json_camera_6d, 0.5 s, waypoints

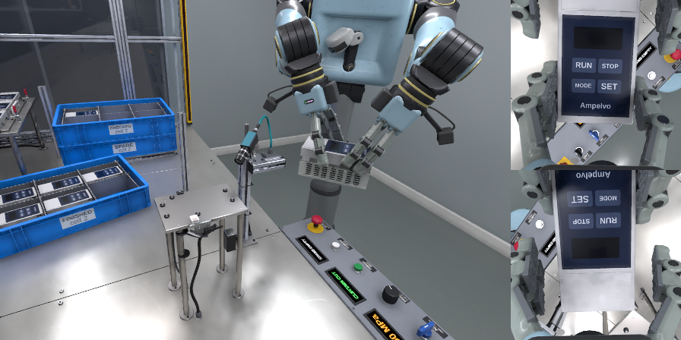R 154 -35 613, 34 89 31, -37 43 -82, 100. L 201 -24 596, -47 68 56, 38 -42 83, 68. Camera 1486, 5 -88 -47
{"right": {"position": [0.154, -0.035, 0.613], "rotation": [0.863, -0.163, -0.478, -0.373, 0.431, -0.821], "gripper": 0.100}, "left": {"position": [0.201, -0.024, 0.596], "rotation": [-0.797, -0.602, 0.056, 0.375, -0.420, 0.827], "gripper": 0.068}}

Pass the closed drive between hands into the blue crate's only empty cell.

{"right": {"position": [0.154, -0.036, 0.613], "rotation": [0.869, -0.160, -0.467, -0.366, 0.428, -0.827], "gripper": 0.049}, "left": {"position": [0.201, -0.026, 0.596], "rotation": [-0.796, -0.603, 0.057, 0.376, -0.418, 0.827], "gripper": 0.059}}
